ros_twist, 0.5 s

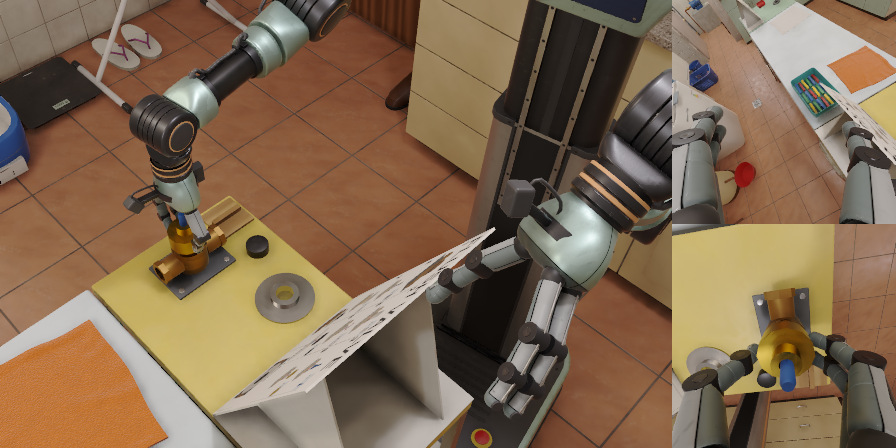R 436 -388 90, 0 0 -100, -26 -96 0, 49, tips 0 -33 145, 12 34 146, -12 33 146. L 590 152 485, 70 -28 -66, -60 -72 -34, 126, tips 0 75 145, 12 -74 147, -12 -74 147. Base. Camera 938 245 1036, -53 -36 -77, -57 82 1

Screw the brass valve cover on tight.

right_twist: {linear: {x: 0.001, y: 0.000, z: 0.000}, angular: {x: 0.01, y: 0.00, z: -0.39}}
right_gripper: {position: 0.035}
right_thumb: {thumb_x: 0.000, thumb_y: 0.000, thumb_z: 0.000}
right_index: {index_x: 0.000, index_y: 0.000, index_z: 0.000}
right_middle: {middle_x: 0.000, middle_y: 0.000, middle_z: 0.000}
left_twist: {linear: {x: 0.000, y: 0.000, z: 0.000}, angular: {x: 0.00, y: 0.00, z: 0.00}}
left_gripper: {position: 0.126}
left_thumb: {thumb_x: 0.000, thumb_y: 0.000, thumb_z: 0.000}
left_index: {index_x: 0.000, index_y: 0.000, index_z: 0.000}
left_middle: {middle_x: 0.000, middle_y: 0.000, middle_z: 0.000}
cmd_vel: {linear: {x: 0.000, y: 0.000}, angular: {z: 0.000}}
